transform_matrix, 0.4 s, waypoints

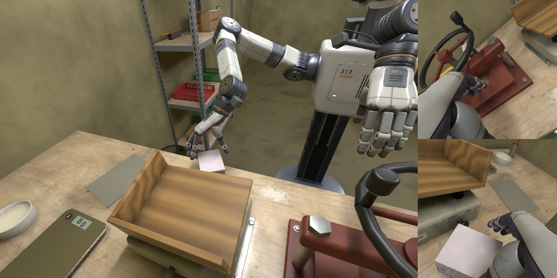R 584 -432 91, 29 19 -94, 55 -84 0, 96, tips 15 -12 123, 21 106 124, 4 106 125, -13 107 122, -28 104 102. L 563 -57 246, 0 0 -100, -100 0 0, 96, tips 15 12 123, 21 -106 124, 4 -106 125, -13 -107 122, -28 -104 102. Base. Camera 1003 -207 519, -70 -37 -61, -41 91 -8
right matrix: 0.786 0.548 0.286 0.584 0.516 -0.836 0.185 -0.432 0.341 0.002 -0.940 0.091; gripper: 0.096; thumb: 0.015 -0.012 0.123; index: 0.021 0.106 0.124; middle: 0.004 0.106 0.125; ring: -0.013 0.107 0.122; little: -0.028 0.104 0.102
left matrix: 0.001 -1.000 0.000 0.563 -1.000 -0.001 0.000 -0.057 0.000 0.000 -1.000 0.246; gripper: 0.096; thumb: 0.015 0.012 0.123; index: 0.021 -0.106 0.124; middle: 0.004 -0.106 0.125; ring: -0.013 -0.107 0.122; little: -0.028 -0.104 0.102
base: 0.000 0.000 0.000

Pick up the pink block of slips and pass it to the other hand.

right matrix: 0.781 0.556 0.285 0.585 0.523 -0.831 0.189 -0.433 0.342 0.002 -0.940 0.051
left matrix: 0.000 -1.000 0.000 0.563 -1.000 0.000 0.000 -0.057 0.000 0.000 -1.000 0.246
